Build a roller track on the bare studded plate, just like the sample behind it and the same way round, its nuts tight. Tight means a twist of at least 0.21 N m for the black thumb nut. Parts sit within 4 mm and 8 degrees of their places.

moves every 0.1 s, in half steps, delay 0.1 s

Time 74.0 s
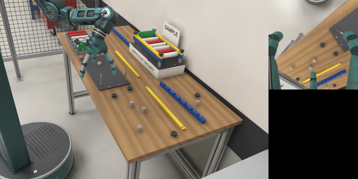C535 R465646493500600500568500573148t500416653i573542653m427542653e415592527

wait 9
R499500504500498500500
R494500522500484500500t500506500i495497500m505497500
R489500543500468500500t500512500i490494500m510494500
R482500567500450500500i490494500m510494500
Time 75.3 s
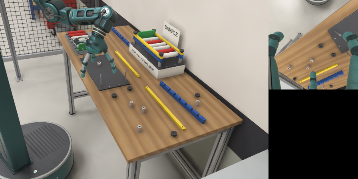C535 R465646496500600500562500579145t500419653i570540653m430540653e414594529

R478500587500438500500t500509500i491495500m509495500
R475500593500434500500t500506500i491495500m509495500
R476500589500436500500t500505500i491495500m509495500
R481500574500446500500t500505500i491495500m509495500
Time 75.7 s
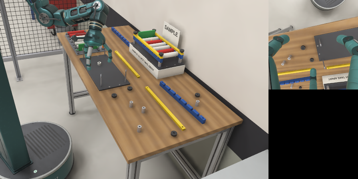C535 R460646514500600500521500598119t500431653i558533653m442533653e402603539

R486502556500458500500t500507500i491495500m509495500
R492502530500476502500t500508500i490495500m510494500
Rt500508500i490494500m510494500
Rt500508500i490494500m510494500
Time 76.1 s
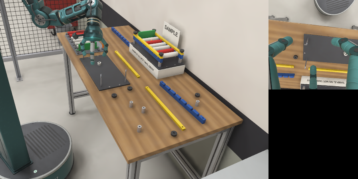C535 R457646524500600499495501600096t500439653i547527653m453527653e394608545

Rt500508500i490494500m510494500
Rt500508500i490494500m510494500
Rt500508500i489494500m511494500
Rt500511500i489494500m511494500 B501500497
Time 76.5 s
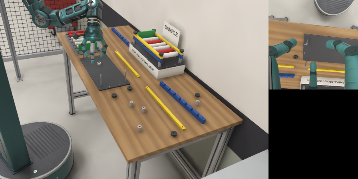C535 R458646524500600500496500600072t500449653i536521653m464521653e394608545

Rt500512500i489494500m511493500 B502500491
Rt500512500i495497500m505497500 B505500482
Rt500513499i495497499m505497499 B507500473
Rt500513499 B510500464
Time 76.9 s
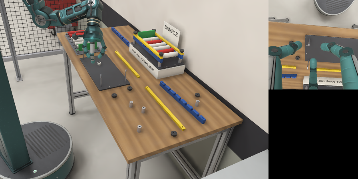C535 R458646521500600500499500600047t500463653i525515653m475514653e395608544

Rt500503499i493496498m507496498 B511500456
Rt500499500i499500500m501500500 B513499449
R500500498t500500501 B515499443
Rt500507498i496498498m504498498 B517499438
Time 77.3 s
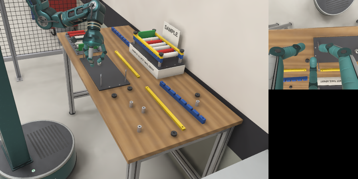C535 R459646509500600500513500599037t500469652i521512652m479512652e400608541

Rt500501500i501500500m499501500 B518499432
Rt500503500 B520499427
Rt500503499i497498499m503498499 B521499423
Rt500499501i502501501m498501501 B521498419
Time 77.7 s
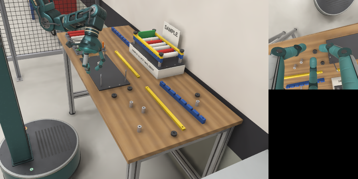C535 R458646492500600500533500594035t500473652i522512652m478512652e406608535

Rt500501500i499500500m501500500 B522498417
R500500498500502498500t500499501i503502501m497502501 B522498417
B522498417
R500500500500500500500 B522498417
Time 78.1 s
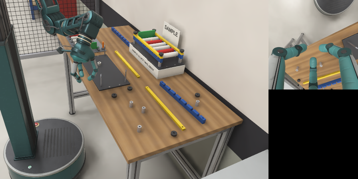C535 R452646471500600500556500583034t500474652i521512652m478512652e413608527

B522498420
B521498422
B520498426
B519498430
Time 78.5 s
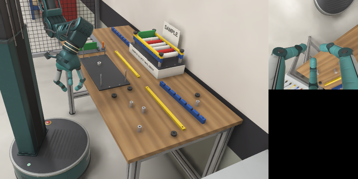C535 R442646454500600500574500567036t500474652i523513652m477513652e417608517

B517499435
B516499441
B514499447
B512499453
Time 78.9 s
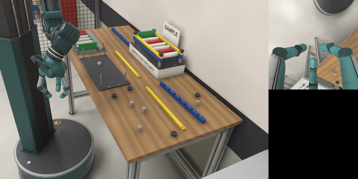C535 R431646442500600500586500552036t500474652i523513652m477513652e418608508

B510499461
B508499469
R500500502 B506499477
B504499485
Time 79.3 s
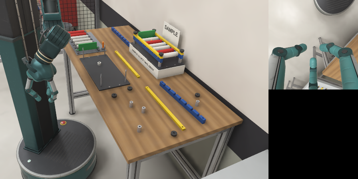C535 R424646436500600500591500542036t500474652i523513652m477513652e418608503

hold
hold
hold
R500498500
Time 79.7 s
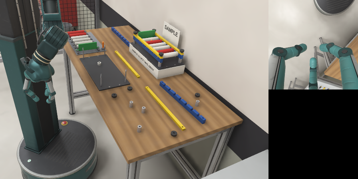C535 R423646435500600500591500540036t500474652i523513652m477513652e418608502

hold
R502500500
hold
hold
hold
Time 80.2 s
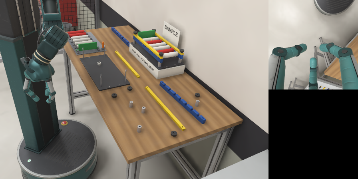C535 R423646435500600500591500540036t500474652i523513652m477513652e418608502

R500504500
R500514500e500514500
R500528500e500532500
R500542500e500542500
R500552500e498544502
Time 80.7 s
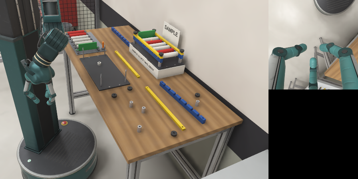C535 R423649435500600500591500540036t500474652i523513652m477513652e418611502

R500550500e498542502
R500544500e500542500
R500542500e500542500
R500542500e500542500
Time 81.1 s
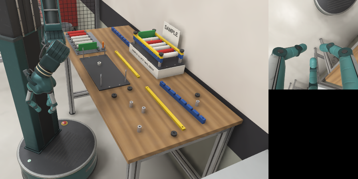C535 R423660435500600500591500540036t500474652i523513652m477513652e418620502

R500540500e500542500
R500540500e500542500
R500538500e500542500
R500532500e502540498
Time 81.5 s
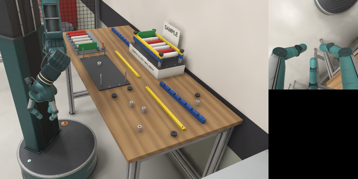C535 R423669435500600500591500540036t500474652i523513652m477513652e418629502

R500518500e502530498
hold
hold
hold
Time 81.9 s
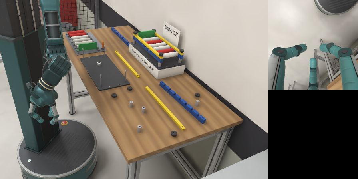C535 R423673435500600500591500540036t500474652i523513652m477513652e418635502

hold
hold
R523504503500492500500
R550504504500480500500
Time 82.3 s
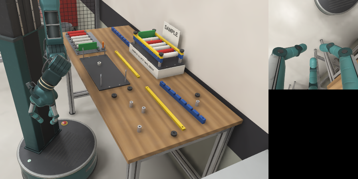C535 R423673435500600500591500541036t500474652i523513652m477513652e418635502

R577506506500470500500
R595506506500464500500
R606508508500460500500
R610508509500456500500
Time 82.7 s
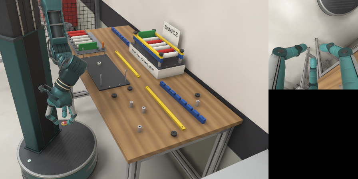C535 R441675437499600500579500561036t500474652i523513652m477513652e423635503

R610508509500456498500
R610508509500456498500
R612508509500458498500
R612508509500456498500
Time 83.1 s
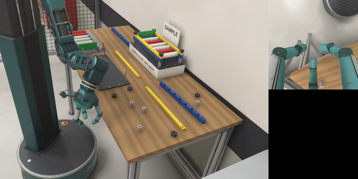C535 R465676439499600500555501583036t500474652i523513652m477513652e432632503

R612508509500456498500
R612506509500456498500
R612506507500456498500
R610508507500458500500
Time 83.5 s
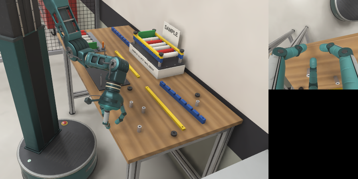C535 R489678440499600500525500597036t500474652i523513652m477513652e443627501

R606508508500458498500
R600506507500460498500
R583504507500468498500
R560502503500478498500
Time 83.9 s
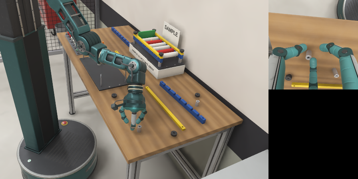C535 R511680442499600500495500600036t500474652i523513652m477513652e456617499

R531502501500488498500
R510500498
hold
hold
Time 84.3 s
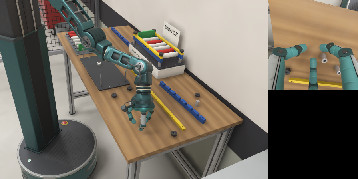C535 R517680443500600500487500599036t500474652i523513652m477513652e462611497

R505496525
R513492552
R516498564
R512504557
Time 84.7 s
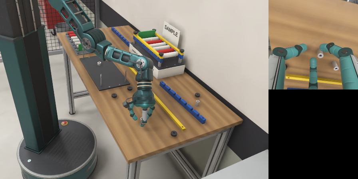C535 R519679449500600500488500599036t500474652i523513652m477513652e461614500

R506506536502500500500
R503502512
hold
hold
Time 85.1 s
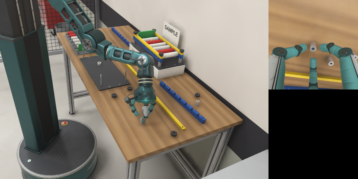C535 R520680456500600500488500599036t500474652i523513652m477513652e460617505

R500506500t500502500i499499500m501499500
R500514500t500505500i497498500m503498500
R500526500
R500534500t500505500i497498500m503498500
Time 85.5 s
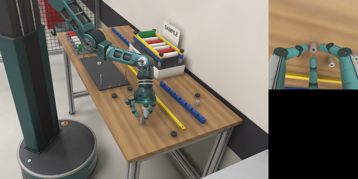C535 R520682456500600501488500599032t500477652i521512652m479512652e461617505

R500524500t500505500i497498500m503498500
R500508500t500505500i497498500m503498500
Rt500505500i497498500m503498500
Rt500505500i496498500m504498500
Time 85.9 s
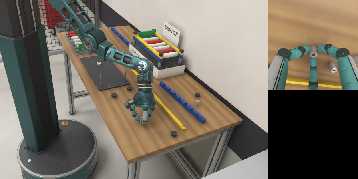C535 R520686456500600501488499599022t500483652i518510652m482510652e461616504

Rt500505500
Rt500505500i496498500m504498500
Rt500503500i496498500m504498500
Rt500502499i497498499m503498499
Rt500507496i491495495m509495495
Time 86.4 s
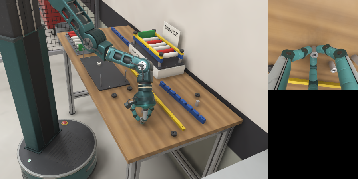C535 R520686456500600500488500599015t500487653i515509653m485509653e461616504

Rt500512493i485491491m515492491
R500496500t500513493i484491490m516491490
R498476509500498500500
R493456524500494500500t500511494
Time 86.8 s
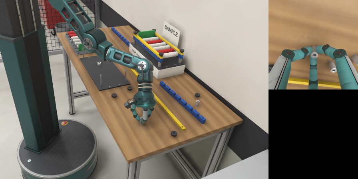C535 R520686456500600501488500599012t500489652i514508652m486508652e461616504

R486450556500486500500
R476452587500478500500
R470460609500474500500
R470468615500472500500
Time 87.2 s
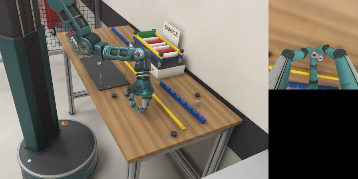C535 R517676467501600500478500598012t500489652i514508652m486508652e454625512

R470474617500470502500
R470476617502470502500
R470476617502472502500
R468474617500472502500
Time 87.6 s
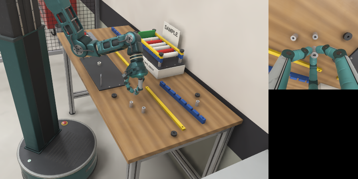C535 R511669491502600500458501591012t500489652i514508652m486508652e443634524

R468474617500470502500
R470476617500470502500
R472478615502472502500
R472480608502474502500
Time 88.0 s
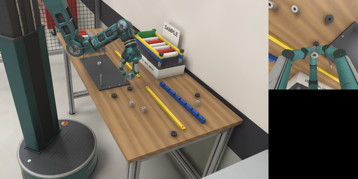C535 R504664516501600499439501580012t500489652i514508652m486508652e435638533

R476492589500478502500
R483504565500484502500
R492506537502490502500
hold
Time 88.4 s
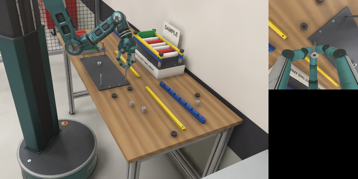C535 R499662535501600499428501569012t500489652i514508652m486508652e431639538

hold
hold
R502502500
R502506500
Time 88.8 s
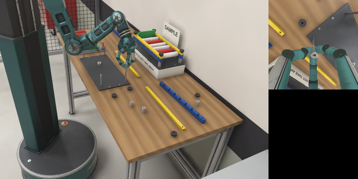C535 R499662537500600500426500568012t500489652i514508652m486508652e430639539

R504510499
R502512500
R500512500
R500510500
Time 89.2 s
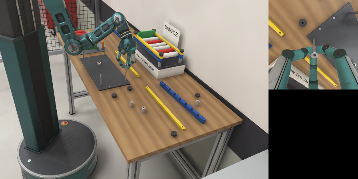C535 R499664537500600500426500568012t500489652i514508652m486508652e430639538

R500510500
R500512500
R500512500
R500510498
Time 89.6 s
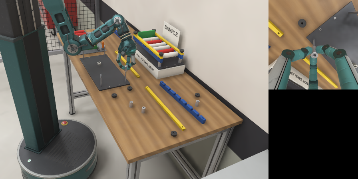C535 R499666537500600500426500568012t500489652i514508652m486508652e429639538

R500508498
hold
hold
R500520500
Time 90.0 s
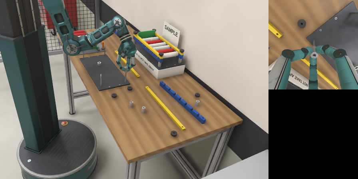C535 R499668537500600500426500568012t500489652i514508652m486508652e428640538

R500540500
R500548500
R500544500500500498500
R500540500
